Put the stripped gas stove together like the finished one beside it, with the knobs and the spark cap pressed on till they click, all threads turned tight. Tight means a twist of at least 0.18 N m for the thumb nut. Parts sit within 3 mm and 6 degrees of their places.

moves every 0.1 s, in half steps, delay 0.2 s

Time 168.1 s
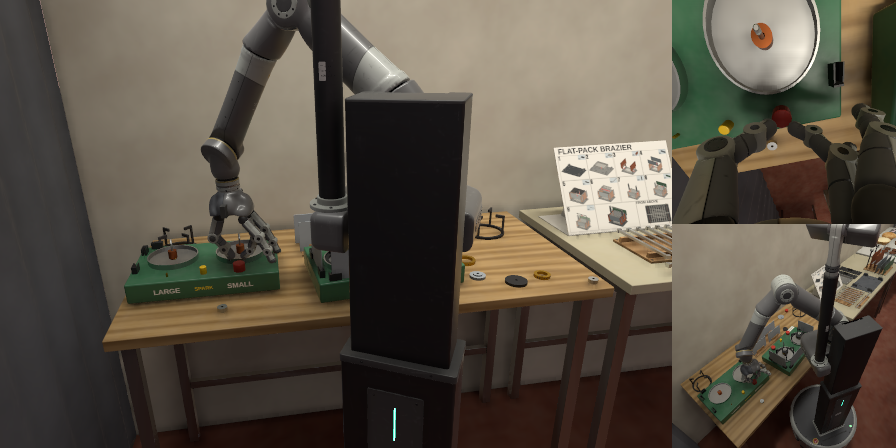C521 R431635552504600500599496489014t500478674i530604672m500516677r470604672e481486526

Rt500503501m500496501
Rt500505500m500495500
Rm500495500
Rt500505500m500494500
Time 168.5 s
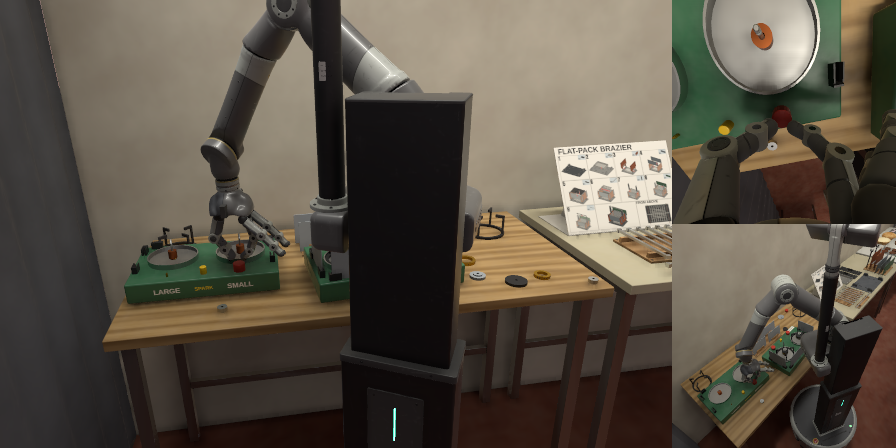C521 R431635552504600500599496489011t500480676i530624657m500514678r470624657e481486526

Rt500505500m500495500
R500498500t500499500m500505500
R500490500t500490500m500515500
R502478499t500481500m500523500
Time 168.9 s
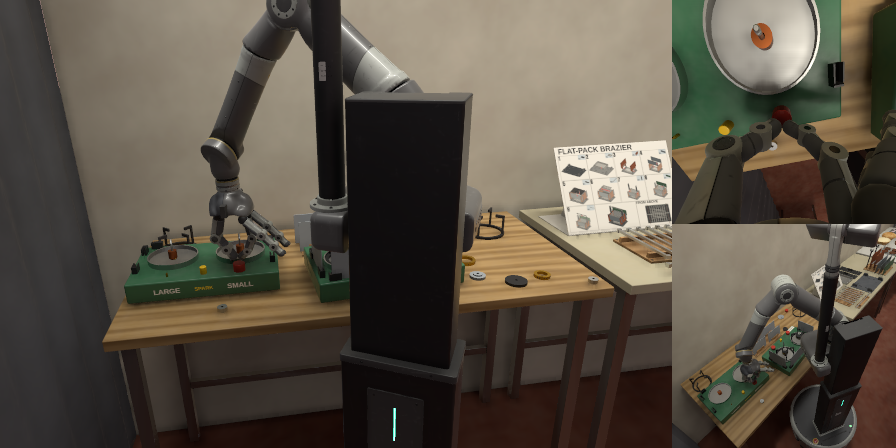C521 R431635552504600500599496489000t500485676i530624657m500508678r470625657e481486526

R502460499t500482500m500520500
R503444501
R522440516501498497500
R550446536502494495500
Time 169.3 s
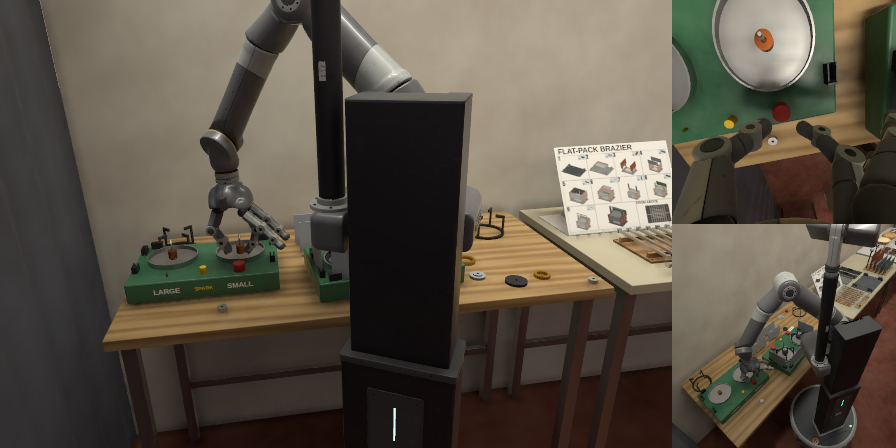C521 R432628552504600500599496489037t500469676i530624657m500529678r470625657e484483525

R572462549504492494500
R581476557506492492500
R583486558506492492500
R583490558506492492500
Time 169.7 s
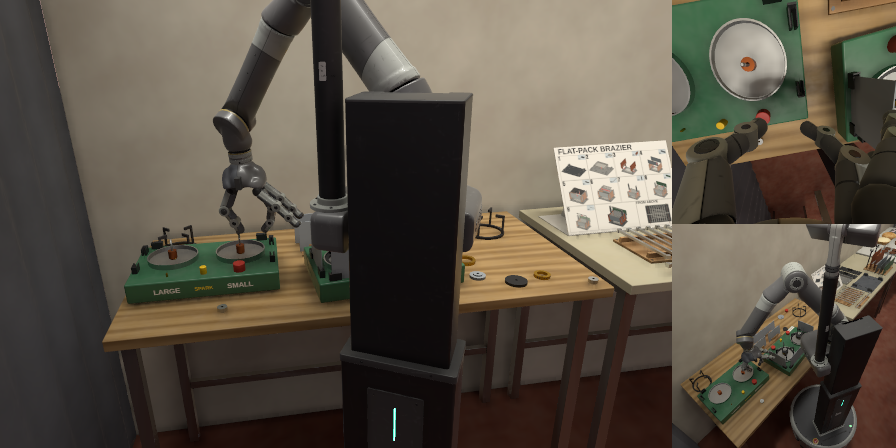C521 R444618560507600503600494493045t500465676i530624657m500533678r470625657e493476523

R586492559506492492500
R584494560506492494500
R585496557506492494500
R586496559506492492500
